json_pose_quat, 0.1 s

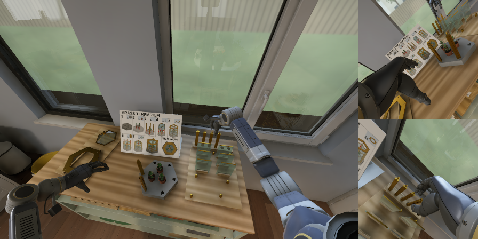R 654 -265 233, 0 1 -100, 100 -7 0, 34, tips 15 22 125, 23 71 125, 6 71 126, -10 40 66, -22 39 60. L 446 354 174, 26 -22 -94, -72 60 -34, 96, tips 15 12 123, 21 -106 124, 4 -106 125, -13 -107 122, -28 -104 102. Base. Camera 118 -7 802, 75 -7 -65, -9 -100 0
{"right": {"position": [0.654, -0.265, 0.233], "rotation": [0.003, -0.732, -0.682, -0.002], "gripper": 0.034, "thumb": [0.015, 0.022, 0.125], "index": [0.023, 0.071, 0.125], "middle": [0.006, 0.071, 0.126], "ring": [-0.010, 0.040, 0.066], "little": [-0.022, 0.039, 0.060]}, "left": {"position": [0.446, 0.354, 0.174], "rotation": [0.074, -0.417, 0.893, -0.155], "gripper": 0.096, "thumb": [0.015, 0.012, 0.123], "index": [0.021, -0.106, 0.124], "middle": [0.004, -0.106, 0.125], "ring": [-0.013, -0.107, 0.122], "little": [-0.028, -0.104, 0.102]}, "base": [0.000, 0.000, 0.000]}

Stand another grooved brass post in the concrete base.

{"right": {"position": [0.673, -0.301, 0.222], "rotation": [0.000, -0.769, -0.639, 0.001], "index": [0.023, 0.072, 0.125], "little": [-0.021, 0.039, 0.060]}, "left": {"rotation": [0.074, -0.416, 0.893, -0.156]}}
